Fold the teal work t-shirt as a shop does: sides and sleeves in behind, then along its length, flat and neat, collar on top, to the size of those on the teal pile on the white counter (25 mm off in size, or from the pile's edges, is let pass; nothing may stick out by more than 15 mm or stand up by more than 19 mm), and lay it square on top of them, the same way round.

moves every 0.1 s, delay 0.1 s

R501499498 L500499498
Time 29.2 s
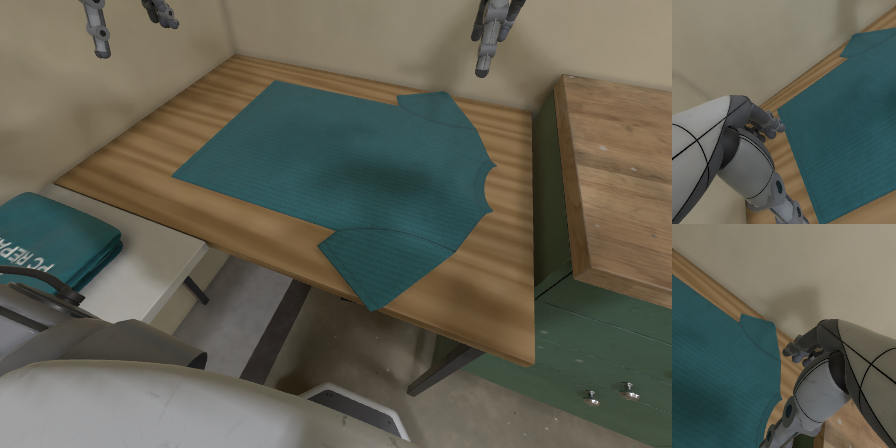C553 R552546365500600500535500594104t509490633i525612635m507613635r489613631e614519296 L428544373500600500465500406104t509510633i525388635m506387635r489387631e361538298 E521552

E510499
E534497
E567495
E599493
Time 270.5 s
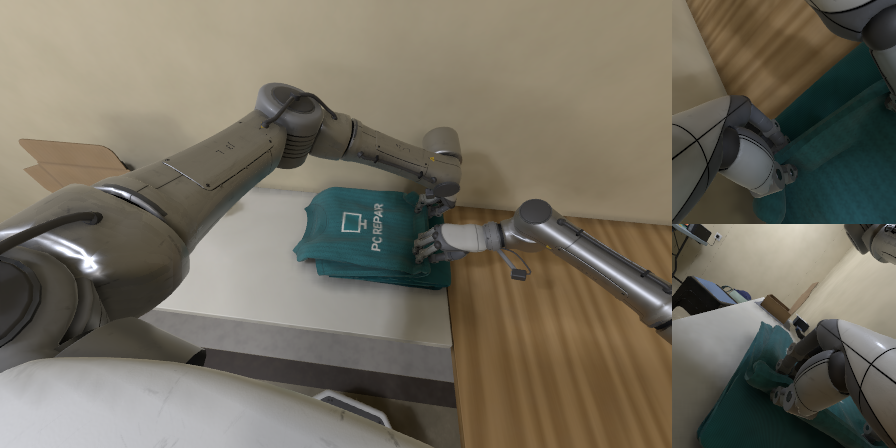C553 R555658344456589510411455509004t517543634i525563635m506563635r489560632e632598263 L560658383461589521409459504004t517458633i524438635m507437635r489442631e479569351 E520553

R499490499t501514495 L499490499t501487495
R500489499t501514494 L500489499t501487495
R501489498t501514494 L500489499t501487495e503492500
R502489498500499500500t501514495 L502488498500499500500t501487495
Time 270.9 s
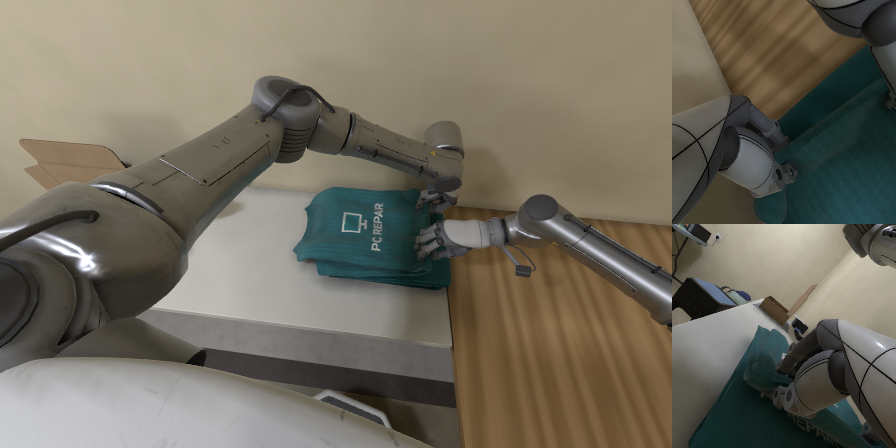C553 R556655344456589510411455509004t517543634i525563635m506563635r489560632e633596263 L560655383461589521409459504004t517458633i524438635m507437635r489442631e479568351 E520553

R504488498t501514495 L504488497t501487495
R506489498t501515495 L505489497t501487495
R507491498t501515495 L507491498t501487495
R508495497t501515495 L507494497t501487495
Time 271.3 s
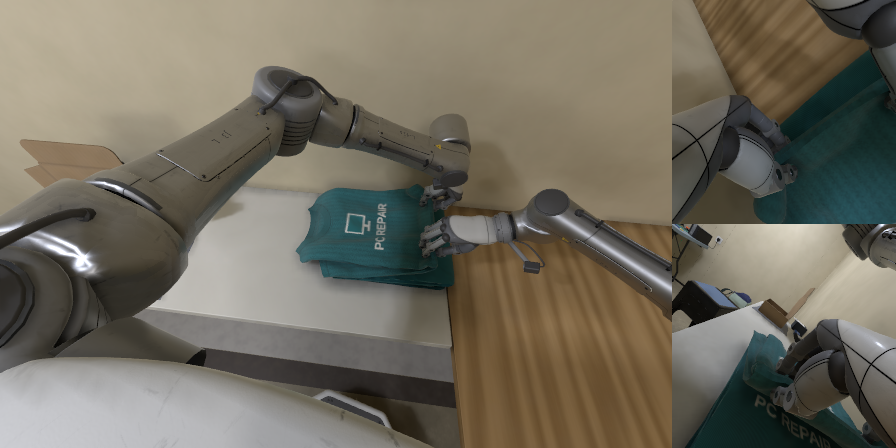C553 R558650343456589510411455508004t517543634i525563635m506563635r489560632e635593262 L563650382460589521409459503004t517458633i524438635m507437635r489442631e481564351 E520553

R508499497t501514494 L507499497500499500500t501487495
R508503497500499500500t501514494 L507503498t501487495
R507506497500499501500t501514494 L507506497t501487495
R507508498t501515495 L506508497t501487495
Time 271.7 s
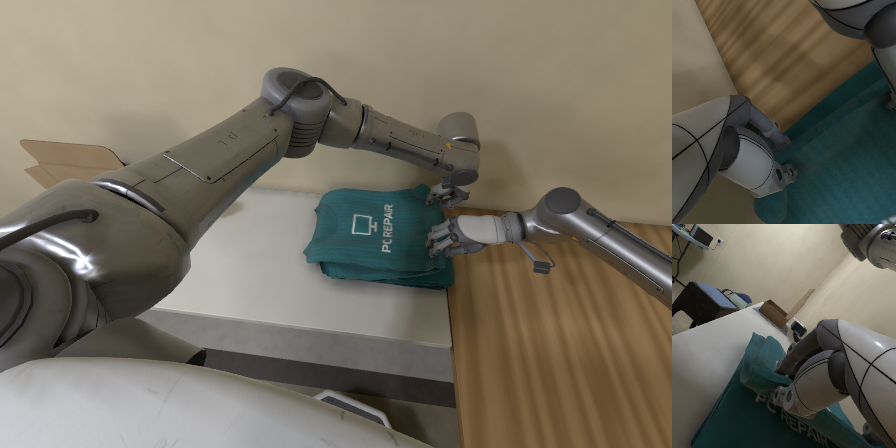C553 R562651343456589509411455507004t517543633i525563635m506563635r489560632e636594261 L566651382460589520409459502004t517458633i524438635m507437635r489442631e485566350 E520553

R507509498t501515495 L506509498501500501500t501487495
R505508498t501515495 L505508498t501487495
R504508498500500500500t501515494 L504507498t501487495
R503507498t501515494 L503507498t501487495
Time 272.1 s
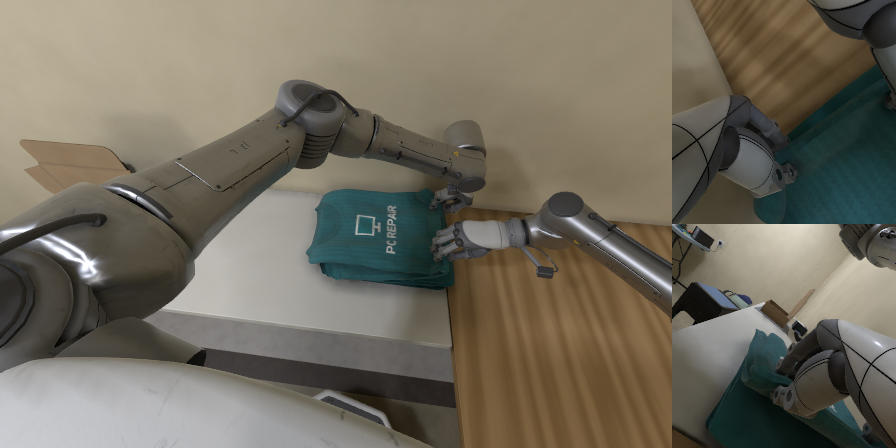C553 R565655342455589509411454507004t517543634i525563635m506563635r489560632e635596260 L569655381459589521409458502004t517458633i524438635m507437635r489442631e489569347 E520553

R503507498t501515494 L502507498t501487495
R503507498t501514495 L502507498t501487495
R502506498t501515495 L502506498t501487495
R502506499500500500500t501515495e497502504 L501506498t501487495
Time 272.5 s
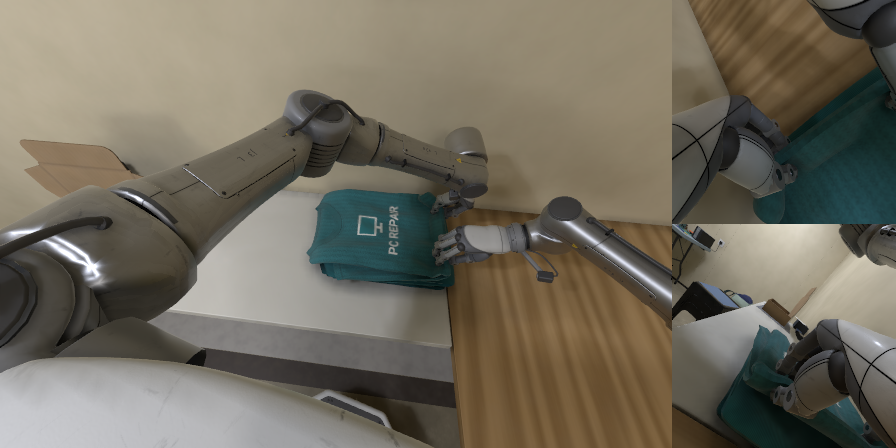C553 R567658341455589509412454507004t517543634i525563635m506563635r489560632e634598259 L571658380459589521409458502004t517458633i524438635m507437635r489442631e491571345 E520553

R501506499t501515494e497502504 L501505498t501487495
R500504499t501515494m500495498e497503503 L500504499500500500500t501487495
Rt501515494r500497499e497503503 Lt501487495
Rt501515494 L499499499t501487495
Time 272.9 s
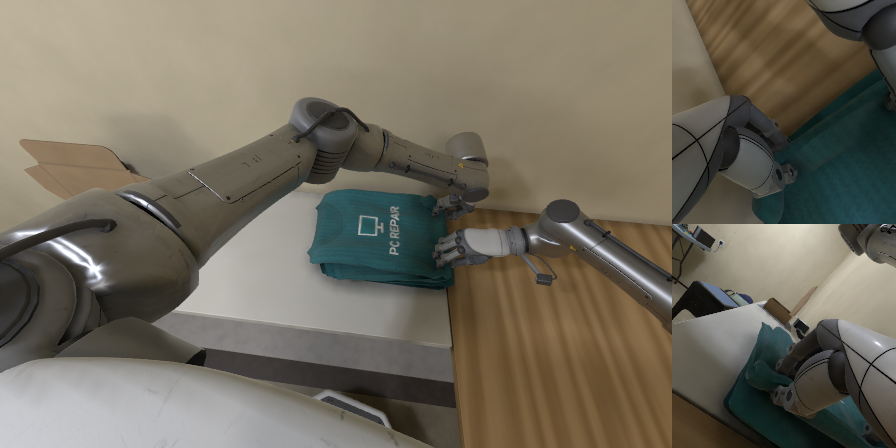C553 R568660341454588509412454507004t517543634i525563635m506563635r489560632e634598259 L572661380459589521410457502004t517458633i524438635m507437635r489442631e493573344 E520553

Rt501515494 Lt501487495
Rt501515494r500498499 Lt501487495
Rt501515494 Lt501487495
Rt501515494 L498499499t501487495
Rt501515495i498489497 Lt501487495
Rt501515495 L497499499t501487495
Rt501515494 Lt501487495
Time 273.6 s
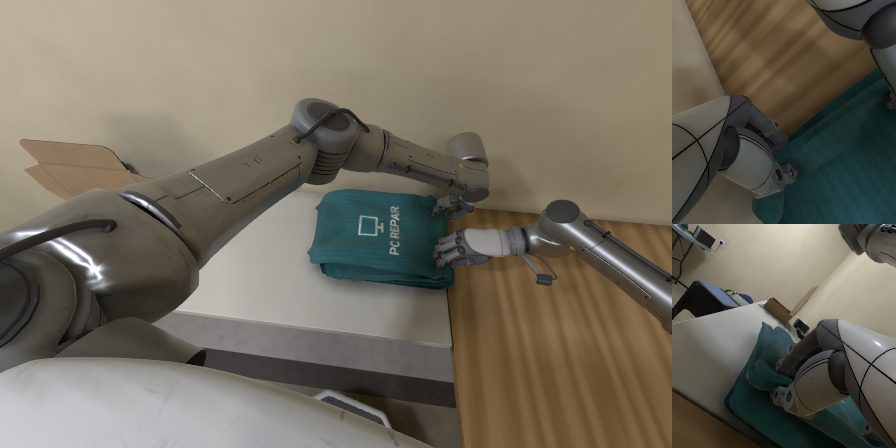C553 R568660341454589509412454507004t517542634i525563636m506563635r489559632e634598259 L572661380459589521410457502004t517458633i524438635m507437635r489442631e492573344 E520553

Rt501516494 Lt501487495
Rt501516494i498489496r500497499 Lt501487496
Rt501516494 Lt501487496
Rt501516494 Lt501487495
Rt501516494 Lt501486495
Rt501516494 Lt501487495
Rt501516494 Lt501487495
Rt501516494 Lt501487495
Rt501516494 Lt501487495
Rt501516494 Lt501487495
Rt501516494 Lt501487495
Rt501516494 Lt501487495
Rt501516494 Lt501487495
Rt501516494 Lt501487495
Rt501516494 Lt501487495
Rt501516494 Lt501487495
Rt501516494 Lt501487495
Rt501516494 Lt501487495
Rt501516494 Lt501487495
Rt501516494 Lt501487495
Rt501516494 Lt501487495
R499498500t501516494 L498498499t501487495
R498495500t501516494 L497495499t501487495
R496492499t501516494 L496492500t501487495
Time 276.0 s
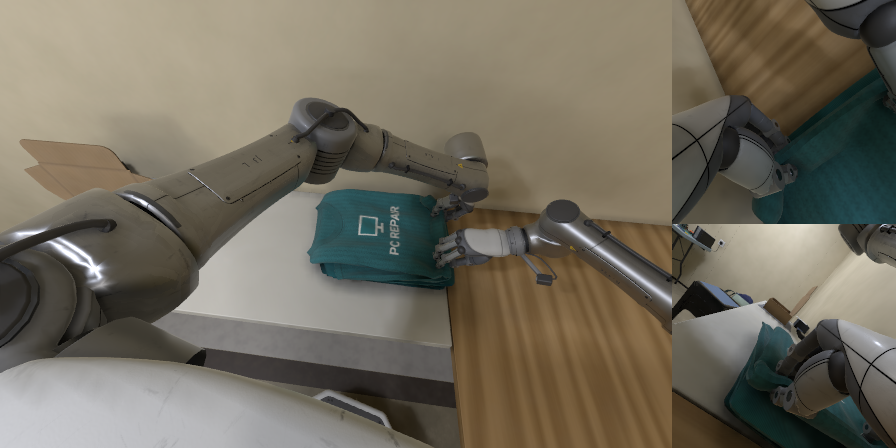C553 R567660342454589509412454507004t517542634i525562636m506562635r489559632e634598259 L571660380459589521410457502004t517458633i524438635m507437635r489442631e492572345 E520553

R495490499t501516494 L496490499t501487495
R495489500500500499500t501516494 L495489499500500499500t501487495
R495488500t501516494 L494488500t501487495
R495488500500500499500t501516494 L494488500500500499500t501487495e496491504
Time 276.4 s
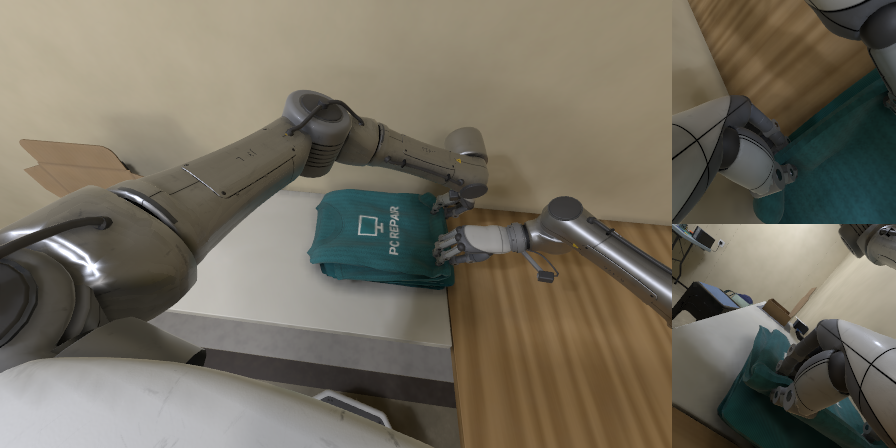C553 R566657342455589509411454507004t517542634i525562636m506563635r489558632e635597259 L570657380459589521409458502004t517458633i524438635m507437635r489442631e489570346 E520553

R495487499500500498500t501516494 L495487499500500499500t501487495
R495486499t501516494e503491505 L495486499500500499500t501487495
R494486500500500499500t501516494e503490505 L494486500499500499500t501487495
R493485500500500499500t501516494 L493485500499500498500t501487495
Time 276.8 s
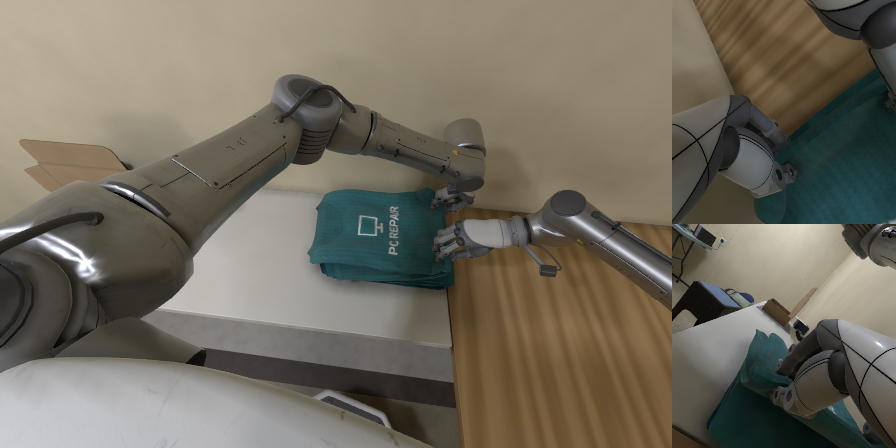C553 R565652342457590509410456507004t517542634i525562636m506563635r489558632e636593260 L569652381461589521409459502004t517458633i524438635m507437635r489442631e486566349 E520553

R493484500500500498500t501516494 L492484499t501487495
R493484500500500498500t501516494 L492484500500500498500t501487495
R493484499500500498500t501516494 L492484500500501498500t501487495
R493484499t501516494 L493484499t501487495
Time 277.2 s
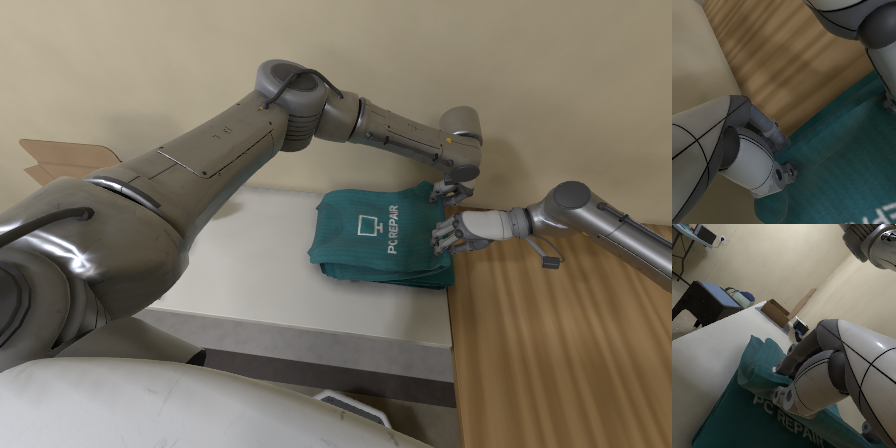C553 R562645342459591509409459507004t517542634i525562636m506563635r489558632e638588261 L566645381464591521407462503004t517458633i524438635m507437635r489442631e479561352 E520553

R495484499500500499500t501516494 L495484499500500499500t501487495
R499486498t501516494 L499485498t501487495
R506487498t501516494 L506487498t501487495
R511489497t501516494 L511490497t501487495
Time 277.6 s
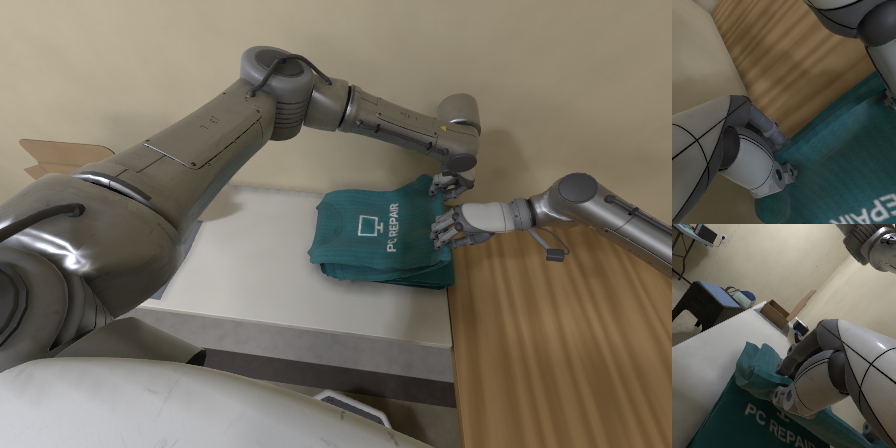C553 R562639342461592509409460507004t517542634i525562636m506563635r489558632e640584261 L565639381465591521407464503004t517458633i524438635m507437635r489442631e478558353 E520553

R511495497t501516494 L511496497t501487495
R509503498t501516494 L509502498500500501500t501487495
R506510499500500501500t501516494e498505500 L506509499t501487495
R505515499500500502500t501516494 L504514498500500501500t501487495
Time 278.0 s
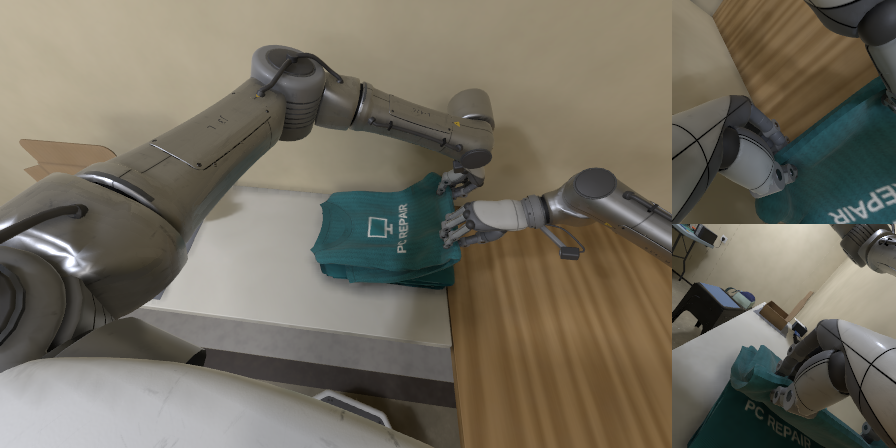C553 R566638341460591509409460507004t517542634i525562636m506563635r489558632e641584259 L570638380464591520407462503004t517458633i524438635m507437635r489442631e483559351 E520553

R504517498500500502500t501516494 L504517498501500502500t501487495
R504517498500500502500t501516494 L504517498t501487495e518511492
R504516498t501516494 L504516498501499501500t501487495
R503515498500500501500t501516494 L503514499500499501500t501487495
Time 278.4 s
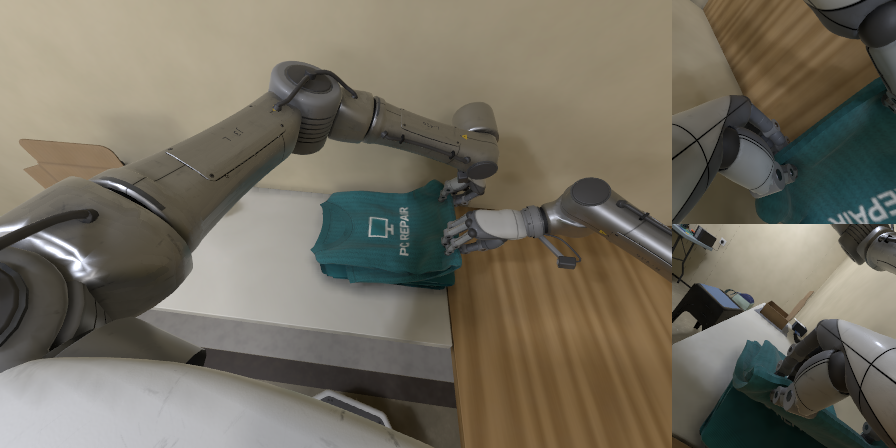C553 R568646341457590509410456507004t517542634i525562636m506563635r489558632e639589258 L572646380462590521408460503004t517458633i524438635m507437635r489442631e489563348 E520553

R503513499501500501500t501516494 L502514499500500502500t501487495
R503512499501500501500t501516494 L502513498t501487495
R503512499500500501500t501516494 L503511498501500501500t501487495
R502512499500500501500t501516494 L502511499t501487495
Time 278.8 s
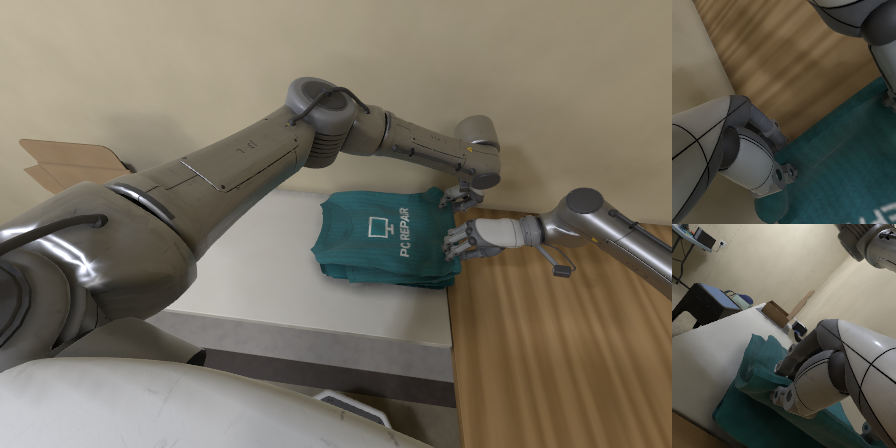C553 R570652341455589509411455507004t517542634i525562636m506563635r489558632e637594258 L574652379459589520409458502004t517458633i524438635m507437635r489442631e493567345 E520553

R501511499t501516494 L501511499t501486495
R501510499t501516494 L501510499t501486495
R501509499500500500500t501516494e496504504 L501509499t501487495
R501509499t501516494e496504504 L500509498t501487495
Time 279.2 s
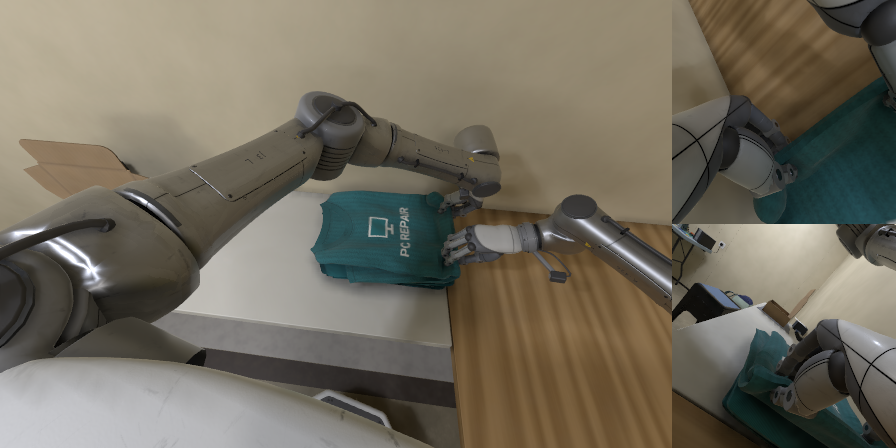C553 R571656341454588509412454507004t517542634i525562636m506563635r489558632e636596258 L575656380459589521409458502004t517458633i524438635m507437635r489442631e495570343 E520553

R500508499t501516494e495505504 L499508499t501486495
R499507499t501516494e495504503 L499507499t501486495
Rt501516494 Lt501487495
Rt501516494 Lt501487495
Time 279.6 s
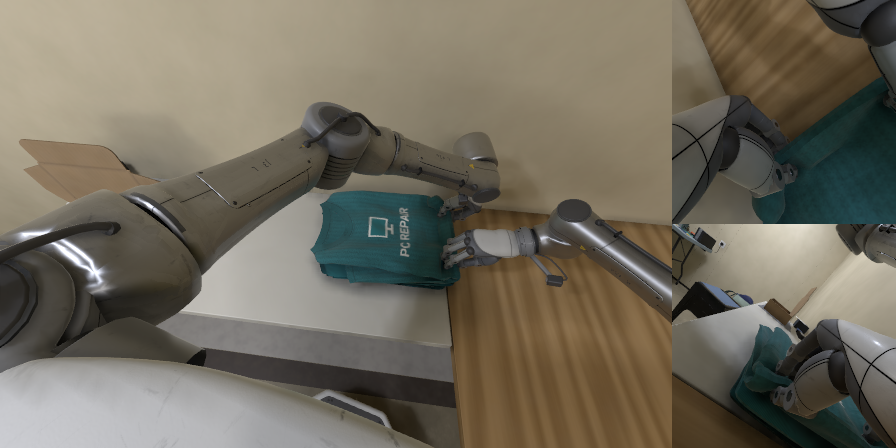C553 R572660341454588509412453507004t517542634i525562636m506563635r489558632e635597258 L576660380459589521409458502004t517458633i524438635m507437635r489442631e497573341 E520553

Rt501516494 Lt501487495
Rt501516494 Lt501487495
R499501499t501516494 L497500500t501487495
R498503499t501516494 L497502500t501487495
R497504499t501516494 L496504500t501487496
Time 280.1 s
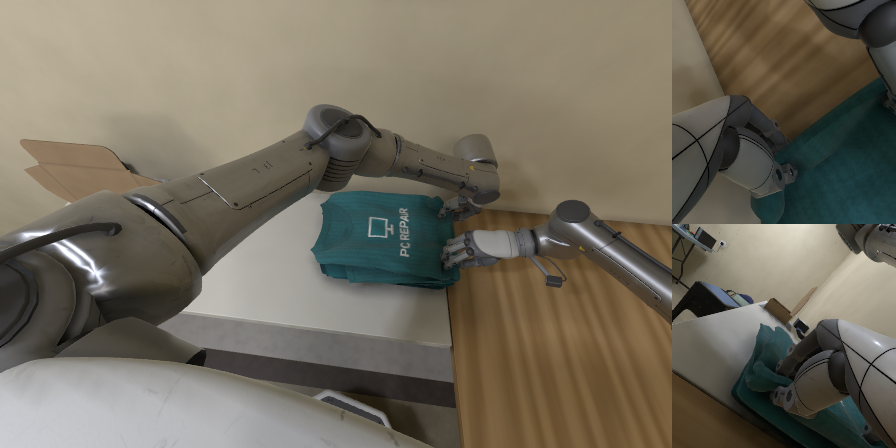C553 R572661341454588509412453507004t517542634i525562636m506563635r489558632e634598258 L576661380459589521409458502004t517458633i524438635m507437635r489442631e497574341 E520553

R496503500t501516494 L495503500t501487496
R495502500t501516494 L494501500t501487496
R494502500t501516494 L493501501t501487495
R493502500t501516494 L492501501t501487495
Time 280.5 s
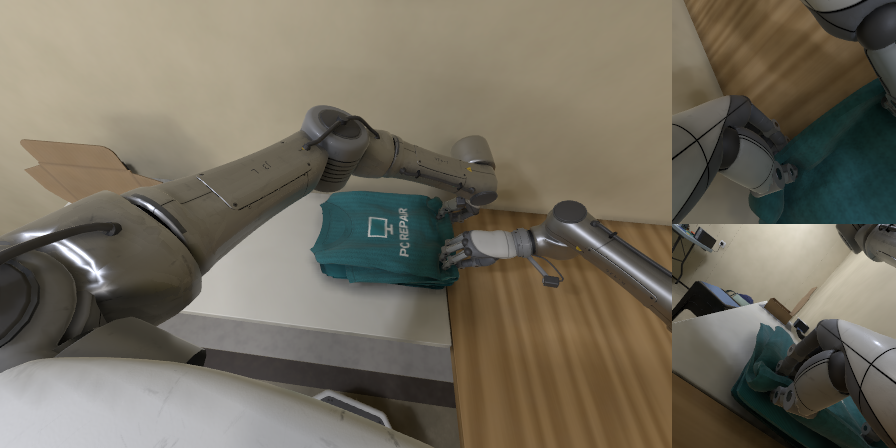C553 R571661341454588509412453507004t517542634i525562636m506563635r489558632e634598259 L575662380459589521409458502004t517458633i524438635m507437635r489442631e497574342 E520553

R493501500t501516494 L492501501500500501500t501487495
R492501500t501516494 L491501502t501487495
R490501500t501516494 L490500502t501487495
R490501500t501516494 L489500502t501487495
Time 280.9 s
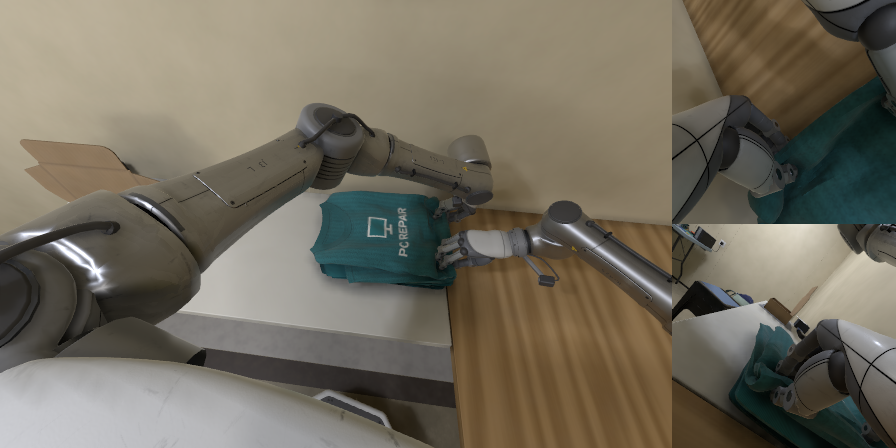C553 R568661342454588509412454507004t517542634i525562636m506563635r489558632e633599260 L572662380458588521410457502004t517458633i524438635m507437635r489442631e494574344 E520553

Rt501516494 Lt501487495
Rt501516494 Lt501487495
Rt501516494 Lt501487495
Rt501516494 Lt501487495
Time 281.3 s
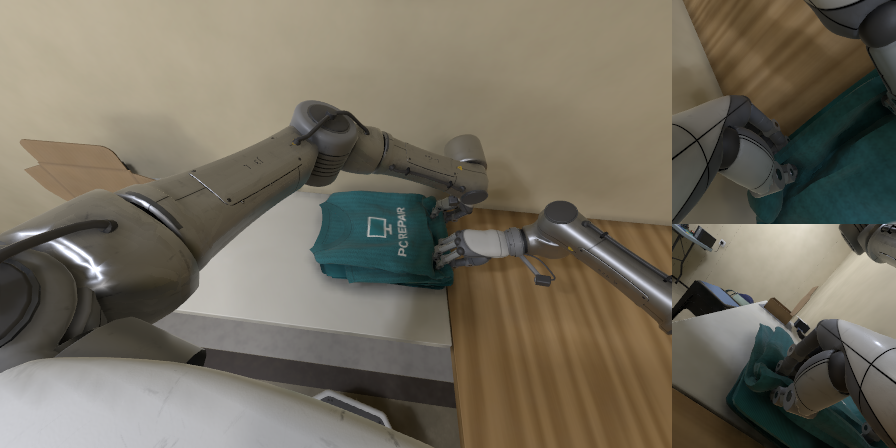C553 R567661342454588509412454507004t517542634i525562636m506563635r489558632e633599260 L571662380458588521410457502004t517458633i524438635m507437635r489442631e493574344 E520553

Rt501516494 Lt501487495
R499499499t501516494 L499498499t501487495
R501497499t501516494 L501496499t501487495
R503497498t501516494 L503496499t501487495
R504497498t501516494 L504496498t501487495
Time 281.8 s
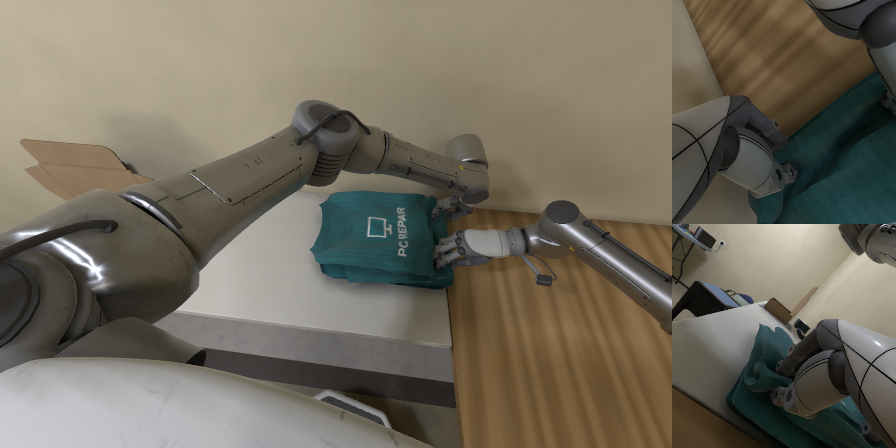C553 R568661341454588509412454507004t517542634i525562636m506563635r489558632e634598259 L572661380458588521410457502004t517458633i524438635m507437635r489442631e494573344 E520553

R505498498t501516494 L504497498t501487495
R505499498t501516494 L504498498t501487495
R505500498t501516494 L505500498t501487495
R505502498t501516494 L505501498t501487495
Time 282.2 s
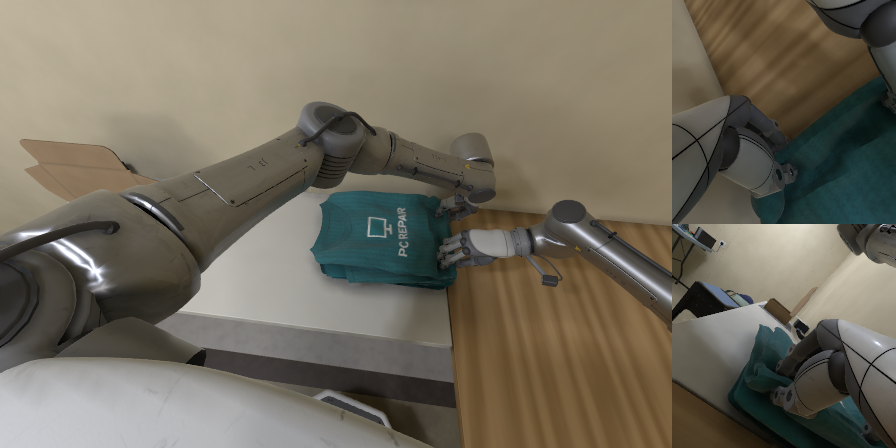C553 R571660341454588509412453507004t517542634i525562636m506563635r489558632e634598258 L574661380458588521410457502004t517458633i524438635m507437635r489442631e497574342 E520553

R503503498t501516494 L503502498t501487495
R501503499t501516494 L500503499t501487495
R500505499t501516494 L499504499t501487495
R499506499t501516494 L499506499t501487495
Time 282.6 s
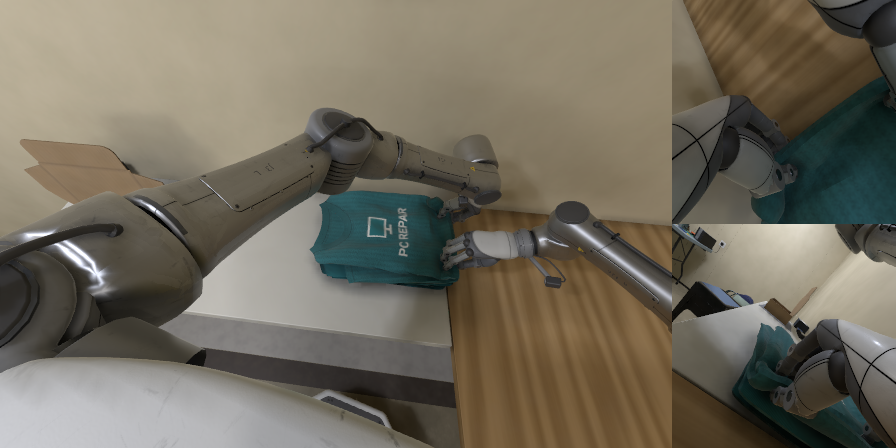C553 R572661341454588509412453507004t517542634i525563636m506562635r489558632e634599258 L576662380458588521410457502004t517458633i524438634m507437635r489442631e499575340 E520553

R500506499t501512496i499492497m500497499r500501500 L500507499t500490497i500505498m500503499r500499500
R501505499500500498500t500504499i499496499m500498500r500503500e500498504 L502506499500500499500t500498500i501500500m499500500r500495500
R501503500499500494500t499494500i500503500m500503501r500508500 L502505499499500496500t499507501i501493501m500495500r500490500e500503499
R501503500499501490500t499496500i500499499m501500500r500504499 L501504499499501492500t499504501i500495501m500498500r500494500
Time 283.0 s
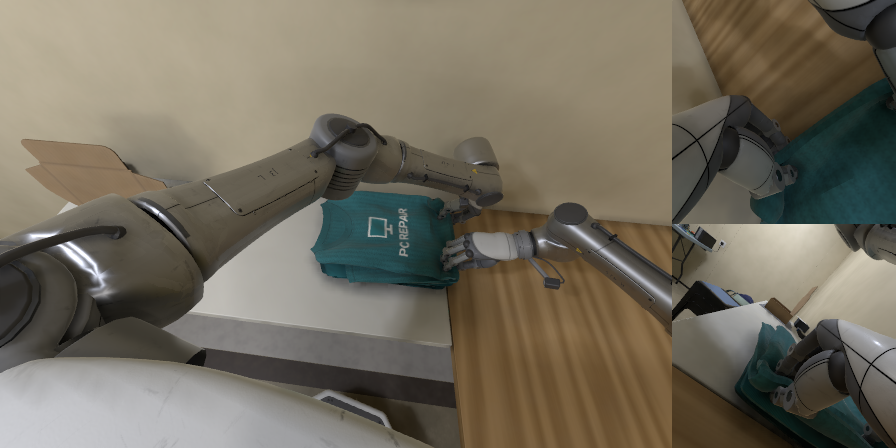C553 R573662341454589510412454507005t517542634i525563636m506563635r489560632e634599259 L578663380458588521410457502006t517460633i525440634m507437635r489440631e501576339 E520553

R501502499499501490500t499493500i500502499m500503500r500506499 L500503500499502490500t499507500i500491501m500495500r500494500
R501501499499500491500i500500499m500500499r500501500 L499501499499502491500t499504501i500496501m500498500r500498500
R502502499499500492500t499495500i500503500m500503500r500504500 L499502500499501493500t499506500i500495500m500495500r500495500
R503502499499500493500i500501500m500501500r500502500 L500502500499501494500t499504500i500499500m500498500r500498500
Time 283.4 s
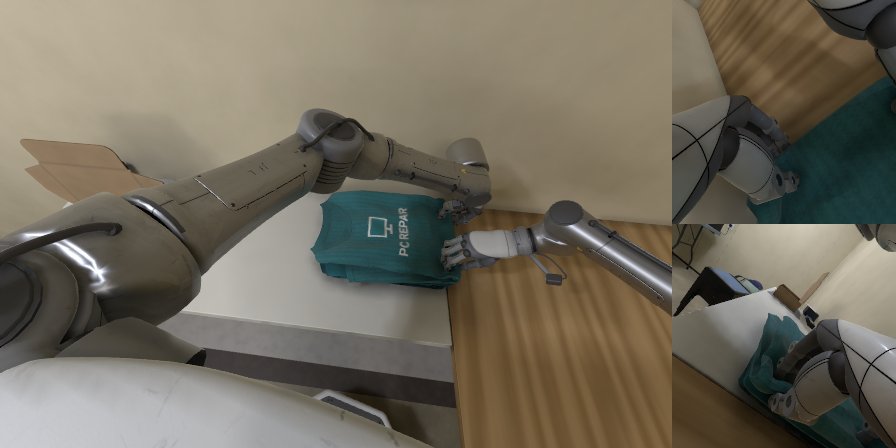C553 R574663341467594508406467508018t516534634i525568635m506568635r489566631e637593260 L580663380471593521405469504021t515468634i525430636m506431635r489432631e494576343 E520553

R503502499499501493500t499495500i499504500m500504500r500505500 L501502499499501494500t499507500i500497500m500496500r500495500
R503502499499501493500t500499500i499501499m500501499r500502500 L501502500499501494500t499504500i500499500m500498500r500498500
R503502499499500493500t500497500i499503499m500503499r500505500 L500502500499501494500t499505500i500496500m500495500r500495500
R503502499499500494500t500499500i500500499m500501499r500503500 L500502500499501494500t500502500m500498500r500498500
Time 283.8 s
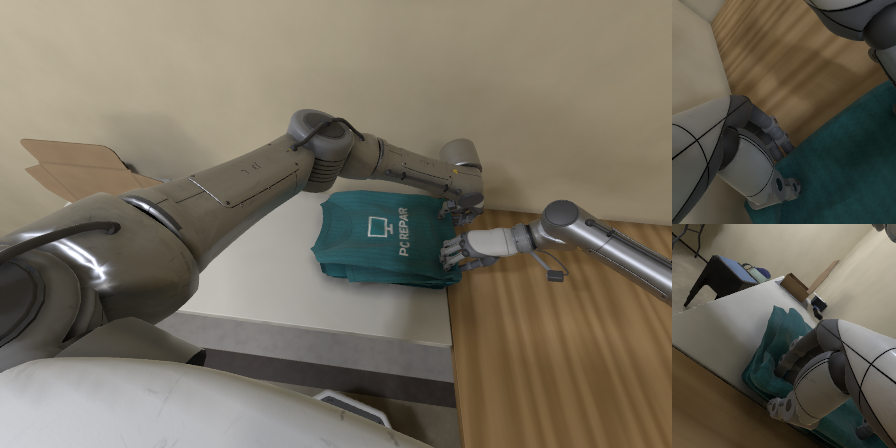C553 R576662341476597508404475509028t515530634i525575636m507574636r489570631e638589261 L581663379478595520403476506032t514476634i525428635m507427635r489427631e490577345 E520553

R503501499499500494500t499496500i500502499m500503499r500505500 L501502500499501494500t499504500i500495500m500495500r500495500
R503501499500500494500t499493500i500504499m500506499r500507500 L501501500499501495500t499506500i500493500m500493500r500493500
R502502499500500496500t498490500i500508499m500509499r500510500 Lt499509499i500491500m500491500r500491500
Rt499491500i500508500m500509500r500509500 L498502500500500498500r500493500
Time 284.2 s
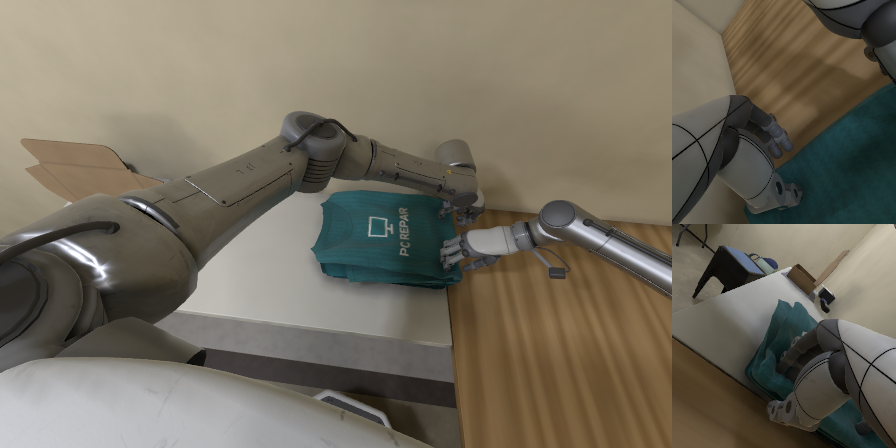C553 R577662340482598507402482509040t514525634i525581635m507581634r489578631e639587261 L583663379485597519402483507045t513482634i525421635m507420635r489420631e488578345 E520553

Ri500507500m500508500
Rr500503500
Ri500503501m500503501r500501500 Lt500502501
Rm500501501 Lt500501501
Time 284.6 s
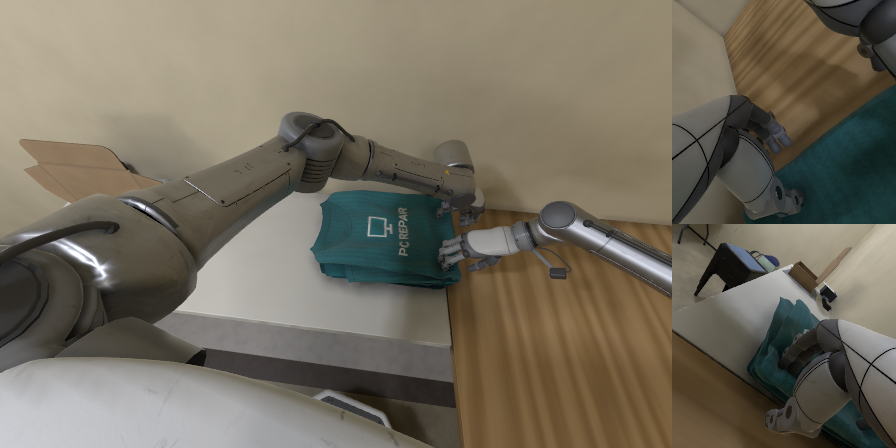C553 R577663340483598507402482509054t513517634i524587634m506589634r489585631e639587261 L582663379485597519402484507054t513486633i525416635m507416635r489415631e487579345 E520553

R498500500m500500501 Lt500500501
Ri501501501m500499501 Lt500500501
Rt500498500i501503501m500501501r500502500 L497501500500500500500t500502501i500498500m500497500r500498500
R500499503500500503500 L498498498500500504500
R501498504501500507500t500497500i500505500m500502501r500503500 L498495497501501508500t499503500i500497500r500498500
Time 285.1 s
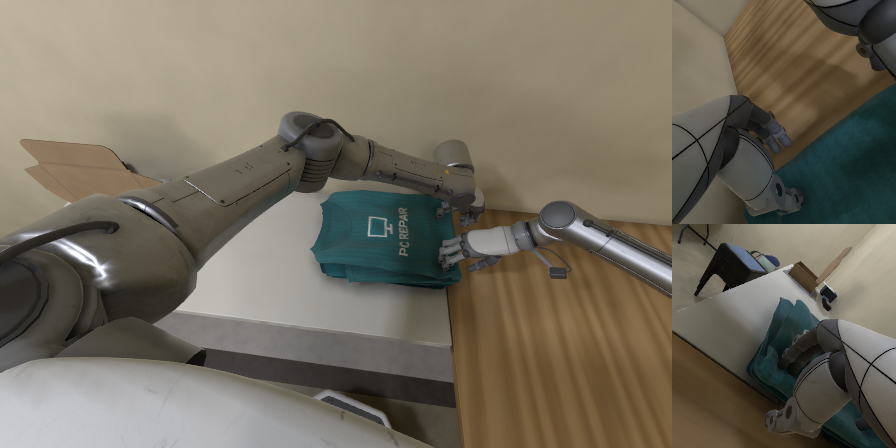C553 R578662340482598507402482509055t513516634i525586636m507588635r489586631e639588261 L582663379484597520402483507054t513485634i525415635m507414635r489414631e489578345 E520553

R500497503501500510500t499496500i500506500m500503501r500503500 L498494498501500510500t499505500i500496500m500497500r500497500
R498496501501500510500t500497500 L498495498501499510500t499503500i500497500m500498500
R497498499501500509500t499495500i500503500m500503500r500504500 L497497498502499510500t500503500i500495500m500495500r500495500
R497499499501500509500t500497500i500499500m500501499e494510501 L497498498502499509500t500500499i500498500m500497500r500497500
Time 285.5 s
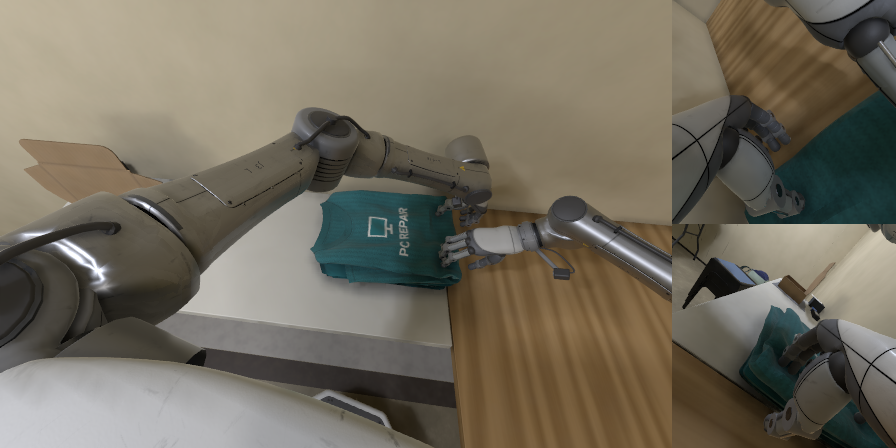C553 R577661341468595508406468509063t512513634i525593636m507591636r488589631e637592259 L581661378470593521405468507062t512490634i525411635m507411635r489411631e496575341 E520553

R497500499501500508500t499495500i500502500m500504499r500506500 L496500498501499508500t500503500i500495500m500495500r500495500
R496501500501500507500t500497500i500501500m500502500r500503500 L495501499501499507500t500502500i500498500m500498500r500497500
R495503500501500506500t499495500i500505500m500505500r500505500 L495502499501499506500t499505500i500495500m500495500r500495500
R494503500501499505500t500497500i500502500m500502500r500502500 L494502498501500505500t500501500i500498500m500498500r500498500
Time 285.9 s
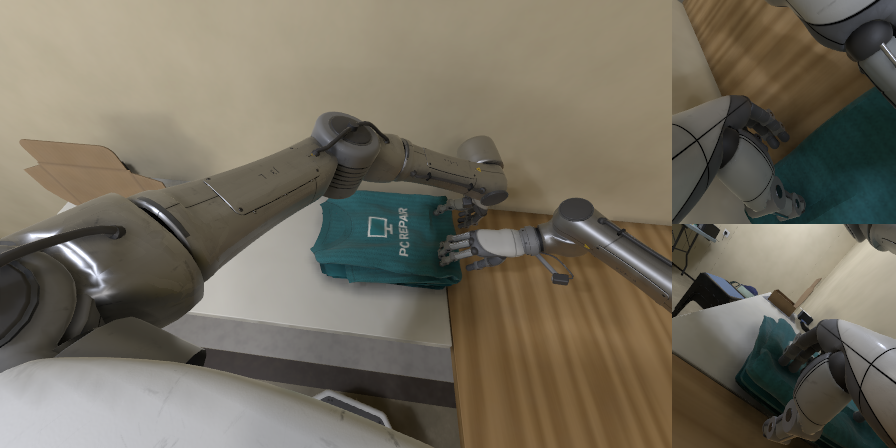C553 R576662341459591509410458508070t512508634i525594636m507594635r488595631e636595259 L580662378460589521409458505069t512492634i525407635m507407635r489406631e501575338 E520553

R493503500501499504500t499495500i500505500m500505500r500505500 L492502498501500504500t499504500i500496500m500496500r500496500
R492503500500500503500i500503500m500503500 L492502499t500502500i500498500m500498500r500498500
R491502500t499494500i500506500m500506500r500506500 L491502499t499505500i500495500m500495500r500495500
R491501500 L490501499t499506500i500494500m500494500r500495500
